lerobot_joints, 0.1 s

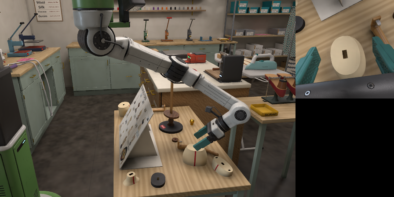R joints -24 68 110 49 -93 -107 -10, 739 -11 108, -69 25 -68, 34 94 0, 92. Torso joints 503. Base. Camera 399 -875 654, 12 93 -35, 99 -14 -1
{"j1.pos": -23.8, "j2.pos": 68.3, "j3.pos": 110.2, "j4.pos": 49.4, "j5.pos": -93.4, "j6.pos": -107.3, "j7.pos": -9.7, "grip.pos": 98, "t1.pos": 503.4, "forward.pos": 0.0, "left.pos": 0.0, "turn_left.pos": 0.0}

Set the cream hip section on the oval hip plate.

{"j1.pos": -23.4, "j2.pos": 67.8, "j3.pos": 110.2, "j4.pos": 48.5, "j5.pos": -93.1, "j6.pos": -107.0, "j7.pos": -9.3, "grip.pos": 98, "t1.pos": 503.3, "forward.pos": 0.0, "left.pos": -0.2, "turn_left.pos": 0.0}
